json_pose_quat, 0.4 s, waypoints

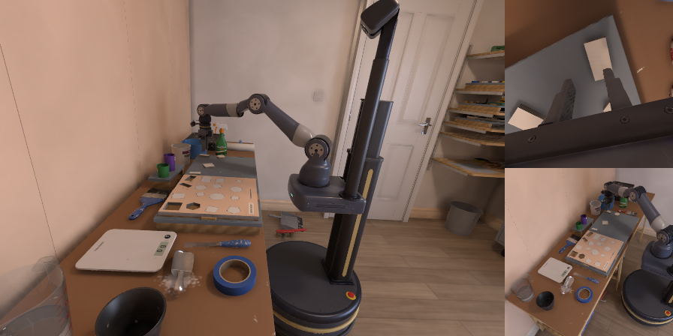R 645 -293 108, 0 0 -100, -14 -99 0, 39. Base. Camera 414 1051 484, -4 -94 -34, -100 2 7
{"arm": {"position": [0.645, -0.293, 0.108], "rotation": [0.002, -0.998, 0.070, 0.000], "gripper": 0.039}, "base": [0.000, 0.000, 0.000]}

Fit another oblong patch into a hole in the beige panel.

{"arm": {"position": [0.653, -0.317, 0.100], "rotation": [-0.001, -0.997, 0.074, -0.002]}}
